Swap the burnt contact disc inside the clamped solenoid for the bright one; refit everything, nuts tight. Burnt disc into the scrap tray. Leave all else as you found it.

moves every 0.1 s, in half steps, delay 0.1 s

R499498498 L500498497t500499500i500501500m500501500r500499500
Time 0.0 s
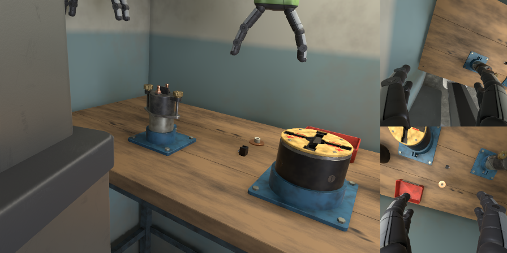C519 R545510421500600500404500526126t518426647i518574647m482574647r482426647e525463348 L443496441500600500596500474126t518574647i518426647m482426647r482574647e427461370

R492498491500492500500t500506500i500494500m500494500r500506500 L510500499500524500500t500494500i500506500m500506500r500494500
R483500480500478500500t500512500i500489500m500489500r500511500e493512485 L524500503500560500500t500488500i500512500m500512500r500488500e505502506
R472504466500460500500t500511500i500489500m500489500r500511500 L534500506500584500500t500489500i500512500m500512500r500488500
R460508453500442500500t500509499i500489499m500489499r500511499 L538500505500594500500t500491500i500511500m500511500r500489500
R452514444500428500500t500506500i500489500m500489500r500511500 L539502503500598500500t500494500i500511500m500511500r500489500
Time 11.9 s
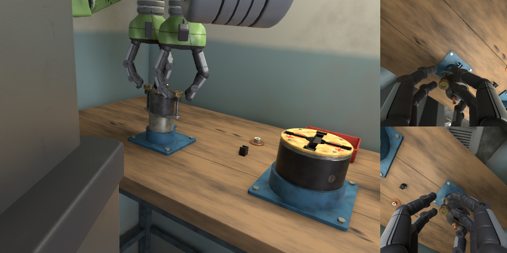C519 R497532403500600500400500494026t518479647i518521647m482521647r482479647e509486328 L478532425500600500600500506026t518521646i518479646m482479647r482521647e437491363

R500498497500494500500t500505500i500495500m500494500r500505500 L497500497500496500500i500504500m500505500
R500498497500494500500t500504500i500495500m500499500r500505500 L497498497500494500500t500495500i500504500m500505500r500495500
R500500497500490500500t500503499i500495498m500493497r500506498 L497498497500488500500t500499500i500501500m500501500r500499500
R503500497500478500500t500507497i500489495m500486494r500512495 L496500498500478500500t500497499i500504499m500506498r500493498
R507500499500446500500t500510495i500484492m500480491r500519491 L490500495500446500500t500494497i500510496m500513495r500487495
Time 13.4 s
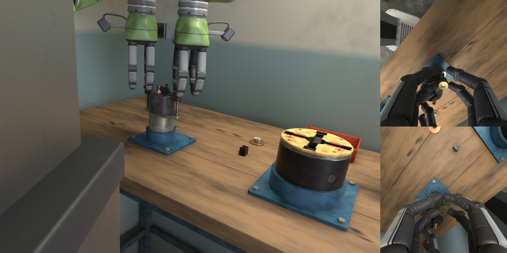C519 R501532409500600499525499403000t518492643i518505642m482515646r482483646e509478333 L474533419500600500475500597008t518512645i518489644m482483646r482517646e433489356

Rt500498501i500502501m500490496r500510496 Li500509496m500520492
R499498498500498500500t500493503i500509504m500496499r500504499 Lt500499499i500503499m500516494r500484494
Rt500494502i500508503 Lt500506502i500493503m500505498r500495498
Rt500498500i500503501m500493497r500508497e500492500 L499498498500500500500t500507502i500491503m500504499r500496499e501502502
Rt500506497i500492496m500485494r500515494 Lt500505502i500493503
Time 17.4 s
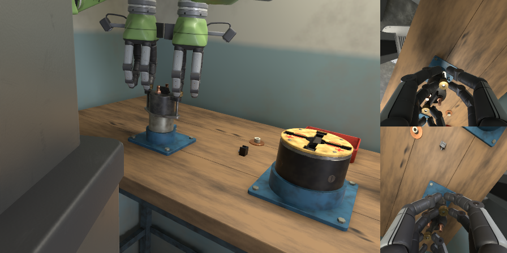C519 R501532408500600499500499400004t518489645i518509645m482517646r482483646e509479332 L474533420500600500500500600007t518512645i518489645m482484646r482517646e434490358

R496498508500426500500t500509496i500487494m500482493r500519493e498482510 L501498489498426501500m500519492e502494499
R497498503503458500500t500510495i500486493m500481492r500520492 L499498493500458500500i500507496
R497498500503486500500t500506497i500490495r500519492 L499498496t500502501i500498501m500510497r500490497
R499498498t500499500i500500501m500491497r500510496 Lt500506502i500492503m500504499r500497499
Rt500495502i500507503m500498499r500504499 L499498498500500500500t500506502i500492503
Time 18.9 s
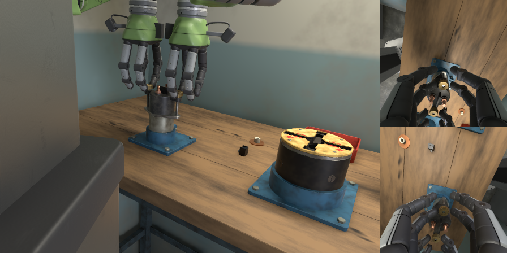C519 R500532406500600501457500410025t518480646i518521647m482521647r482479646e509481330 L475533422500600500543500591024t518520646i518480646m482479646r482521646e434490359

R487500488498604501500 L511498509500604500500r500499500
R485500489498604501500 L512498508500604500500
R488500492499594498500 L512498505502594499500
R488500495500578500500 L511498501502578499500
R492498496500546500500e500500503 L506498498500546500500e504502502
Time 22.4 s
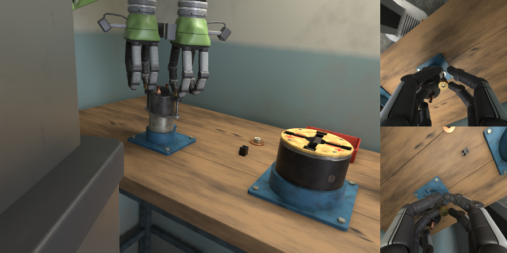C519 R501532409500600500532500405005t518488645i518509644m482517647r482483646e509476333 L474532419500600500468500595012t518515646i518487645m482482646r482517647e433488356

R501498483500602500500m500505500r500496501 L499498514500602500500r500504500e506512516
R497498481500604500500m500502500e501516489 L500500513500604500500m500498500r500502500e505508512
R493500482500606500500t500499500r500499500 L503498513500604500500t500501500
R490498485500606500500 L508496512502606499500
R487500488500604500500 L511500509502606499500r500499500
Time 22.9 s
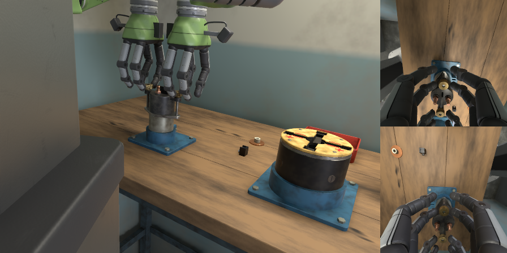C519 R500532405499600501440500420024t518480646i518520647m482521647r482479647e509481329 L475532423500600500559500581025t518520647i518479647m482479647r482521647e435489360

R487498490499602498500 L512498508500604500500
R486500493498594501500 L512498505500594500500
R488500495500580500500 L510498502500578500500
R492498496500546500500 L504498499502546499500
hold
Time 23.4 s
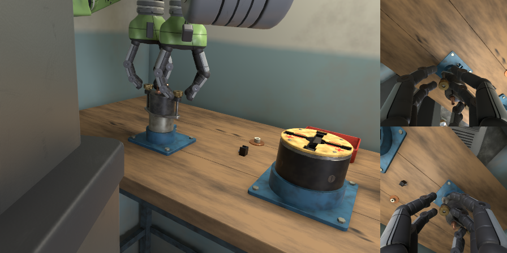C519 R497532404500600501400500491024t518479646i518520647m482521647r482479646e509486329 L478532425499600500600500509025t518521647i518479647m482479647r482520647e437490363

R497498497500502500500 L499500496500502500500
hold
hold
R502500499500498500500t500502500i500497500m500497500r500502500 L499498498500498500500t500497500i500503500m500503500r500497500
R502500499500496500500t500505500i500495500m500495500r500504500 L499498498500496500500t500494500i500505500m500505500r500495500
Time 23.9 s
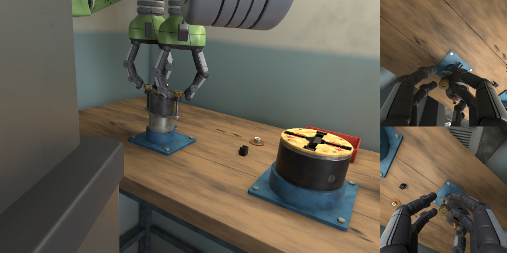C519 R497532403500600500400500494024t518479646i518520647m482521647r482479646e509486329 L478532425500600500600500506025t518521647i518479647m482479647r482520647e437490362

R499500498500496500500m500495500r500504500 L499498498500494500500i500505500m500505500r500495500
R499498498500494500500t500504500i500495500m500495500r500504500 L499500498500494500500t500495500i500505500m500505500r500499500
R502498499500488500500t500504500m500500499r500504500 L497500497500490500500t500498499i500503499m500504499r500496499
R503500497500478500500t500501500i500499500m500497499r500501500 L495498497500478500500t500495497i500508496m500510496r500489496
R507500499500446500500t500503499i500494498m500491497r500506498 L490498495500446500500t500491496i500514494m500516493r500482493
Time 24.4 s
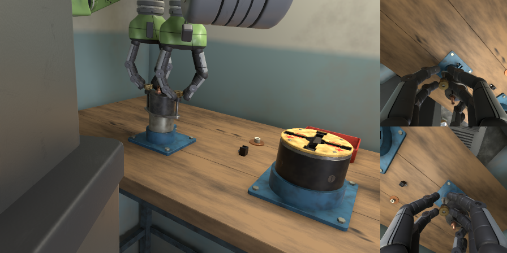C519 R497532404500600500401500485012t518486646i518514647m482518647r482483647e509486329 L478532425500600500599500515012t518514646i518486646m482483647r482518647e437490363

R511500504500414500500t500507497i500488495m500484495r500513495 L486498493500414500500t500489495i500516493m500519491r500479491
R514498507500400500500t500511494i500482491m500479491r500520491e501474504 L487498490500400500500t500493497i500511495e489504491
R512498508500398500500t500509495i500486493r500519492 L487498488500396500500t500498499i500503498m500515494r500484493e492506491
R509498511502396499500t500506497i500492496 L488498486500396500500t500505502i500493503m500504499r500494498
R506498513503396500500t500499501i500501501m500489496r500509497 L491498484500396500500t500506502i500492503m500503499r500495498
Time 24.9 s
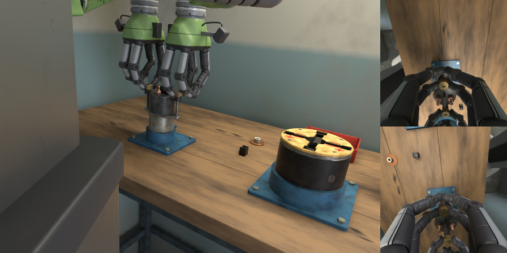C519 R500533405500600499444499417000t518492643i518504642m482516646r482484646e509481330 L475532423500600500555500583000t518508643i518495642m482484646r482517647e435491360

R503498513501396502500t500494502i500507503m500495498r500503499 L496498483500396500500
R500498513500400500500t500495502i500507503 L499498483498400501500t500498499i500503499m500511496r500488496
R498498513502412499500t500499501i500502501m500492498r500507498 L500500484498412501500t500491496i500513494m500518492r500481492
R498498510502426499500t500506498i500492496m500484494r500515494 L501498489500426500500t500490496i500514494m500519492r500479491
R498498504500458500500t500510495i500486493m500479491r500520491 L501498492500458500500
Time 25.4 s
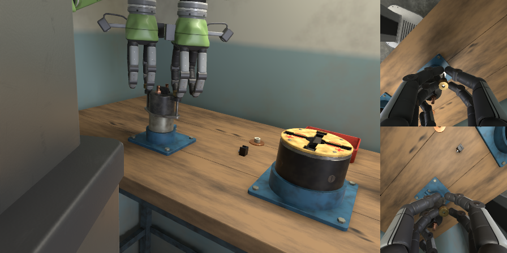C519 R501533409500600499531500405005t518488645i518509645m482517646r482483646e509477333 L474533419500600500469500595000t518508643i518495642m482484646r482516646e433489357

R497498500500486500500t500508496r500519492 L499498496500486500500t500498499i500503499m500515494r500485494
R499498498t500503499i500496498m500484494r500515494 L499498498t500505502i500493503m500504499r500495498
Rt500495502i500507503m500494498r500505499 Lt500506502i500492503r500496499
Rt500494502i500508503m500496499r500503499 Lm500504499
R500498497500506500500t500494502i500509503m500498499r500502499 L499498498500506500500t500504501i500494501m500502499r500497499
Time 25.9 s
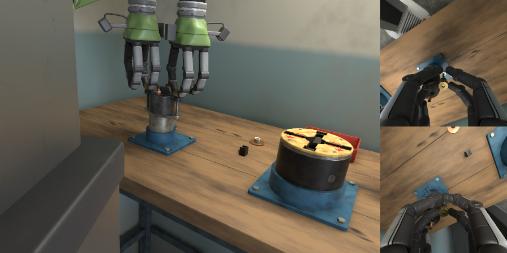C519 R500533410500600499543499410000t518490644i518506643m482516647r482483646e509476334 L474532418500600500457500590006t518512645i518490644m482483646r482517646e433488356

R502498496500518500500t500493502i500510503m500501500r500499500 L498500501500518500500t500506502i500493502m500499500r500501500
R501500492500552500500t500493501i500510502m500504500r500497500 L497500505500552500500t500507502i500492502m500497500r500503500
R501500486500588500500m500504500r500497500 L496498511500586500500t500506501m500497500r500504500
R500498482502602499500t500497500m500503500 L499498514500602500500m500497500
R497498481500604500500 L502498514502606499500i500498500m500498500
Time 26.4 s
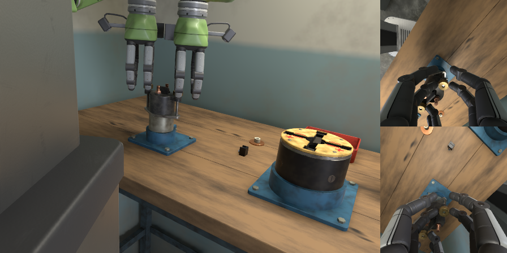C519 R501533408500600500496500400023t518480646i518519647m482520647r482480647e509478332 L474532420500600499503501600023t518520647i518481647m482480647r482520647e433489357

R493500482500606500500 L505498512502606499500
R490500485500606500500 L506498510500606500500
R487500488500604500500 L511498509500604500500
R485498489500602500500 L512500508502602499500
R488498492500594500500 L511500504502594499500
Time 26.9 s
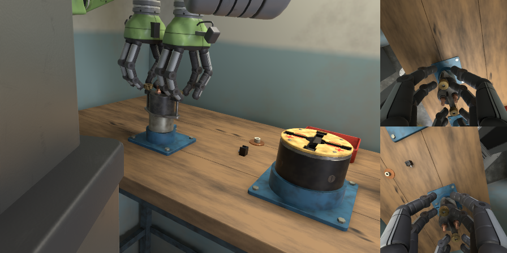C519 R499533404500600501414500449025t518480646i518520647m482521647r482479647e509484329 L476532424500600500586500551025t518521647i518479647m482479647r482521647e436490361

R488500495498578501500e498504504 L508498501500580500500
R492500496498546501500 L506496500500546500500
R497498497500516500500
L500498497502502499500
hold
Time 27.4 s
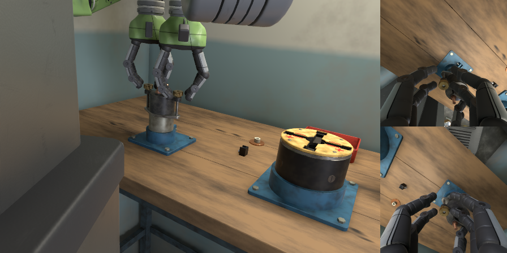C519 R497533403500600500400500494025t518480646i518520647m482521647r482479647e509485329 L478532425500600500600500507025t518521647i518479647m482479647r482521647e437490363

hold
R499500498500498500500t500502500i500497500m500497500r500503500 L499498498500498500500t500497500i500503500m500503500r500497500
R499500498500496500500t500505500i500495500m500495500r500505500 L499500498500496500500t500495500i500505500m500505500r500495500
R499498498500496500500i500495500m500495500 L499500498500496500500t500495500i500505500r500495500
R499498498500494500500t500504500i500495500m500494500r500505500 L497498497500494500500t500495500i500505500m500505500r500495500
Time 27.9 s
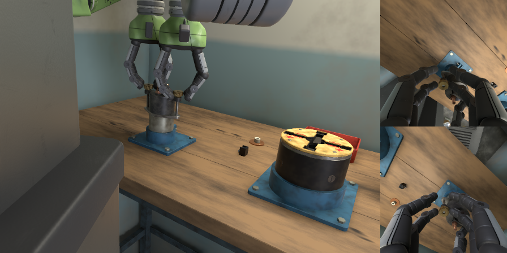C519 R497533403500600500400500492019t518483646i518517647m482518647r482482647e509485329 L478533425500600500600500508019t518517647i518482647m482482647r482518647e437490362

R500498497500488500500t500501500i500498499m500497499r500502499 L496498498500488500500t500499499i500502499m500502499r500498499
R503498497500478500500t500504498i500493497m500491496r500509497 L496498498500478500500t500496498i500507497m500508497r500491497
R508500501500446500500t500509496i500486494m500484493r500516493 L490498495500446500500t500492496i500513494m500515494r500484494
R511500504500414500500t500511495i500483492m500479491r500520491 L486498493500414500500t500488495i500517492m500520491r500480491e492502494
R511498507502400499500i500488494m500480491 L485498489500400500500t500491496i500513494e493506495
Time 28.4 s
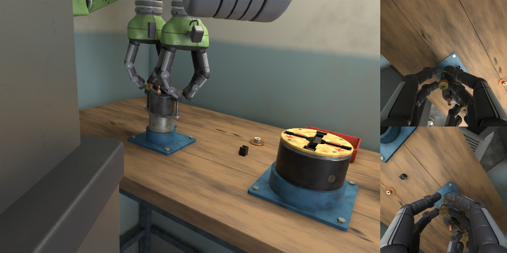C519 R498533404499600500408499461000t518490644i518506643m482517646r482484646e509484329 L477532424500600500592500539001t518509644i518493643m482484646r482517647e436490362

R511498509502398499500i500493497e500492503 L487498488500398500500t500495498i500507497e492500491
R509498511500396500500t500498501i500502501m500489496r500510497 L488498486500396500500t500502501i500498501m500509497r500490496
R506496513500396500500t500494502i500508503m500496498r500503499 L491498484500396500500t500506502i500492503m500503499r500496498
R503498513500396500500m500496499 L496498483500396500500i500493503r500496499
R500498513501398502500t500498500i500503501m500492497r500507497 L499498483498398501500t500502501i500497502m500507498r500492498
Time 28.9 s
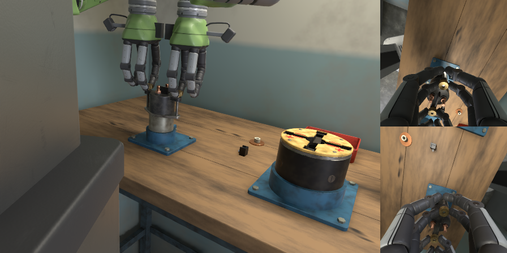C519 R501533407500600499481499402003t518488644i518508643m482517646r482484646e509480331 L474532421500600500519500598003t518511644i518492643m482484646r482517646e434490359

R498498513503410500500t500506498i500493497m500485494r500515494 L500498484498410501500t500494498i500508497m500515494r500485494
R496498508502428499500t500510496i500487494m500480491r500520491 L501498486500428500500t500490496i500514494m500520492r500480492
R497498503500458500500t500508497m500480492r500519492 L501498492500458500500m500519492
Ri500493497 L499498496500486500500i500507496r500481492
Rt500498501i500502501m500490497r500510497 Lt500501500i500498500m500510496r500490496
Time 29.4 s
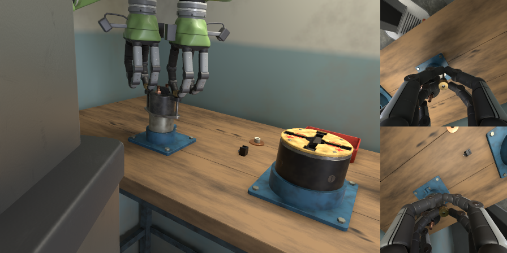C519 R500533410500600499543499410000t518492643i518504642m482516646r482484646e509477334 L474532418500600500457500590000t518508643i518496642m482484646r482516646e433488356

Rt500494502i500508503m500496499r500504499 Lt500506502i500492503m500503499r500496499
Rt500494502i500508503r500504499 Lt500506502i500492503
R500498497500506500500t500494502i500508503m500498499r500502499 L497498500500506500500t500506502i500492503m500502499r500498499
R499498496500518500500t500494502i500508503m500501500r500499500 L498500501500518500500t500506502i500492502m500499500r500501500
R501498492502552499500t500493501i500509502m500504500r500497500e502498493 L497500505500552500500t500507501i500491502m500497500r500503500
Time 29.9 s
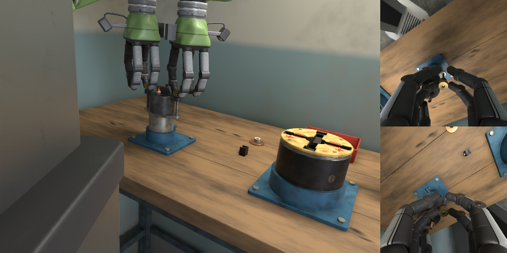C519 R500533410499600499539500408011t518485645i518512645m482517646r482482646e509477334 L474532418500600500461500592011t518514645i518487645m482483646r482517647e433488356

R501498486502586499500t500495501m500504500r500497500 L496498511500586500500i500493501m500496500r500504500
R500500482500600500500m500503500 L499498514500602500500
R496500483500604500500m500501500 L502498514502606499500
R493500482500606500500 L503498513500606500500
R491498484498606501500 L508498512500604500500
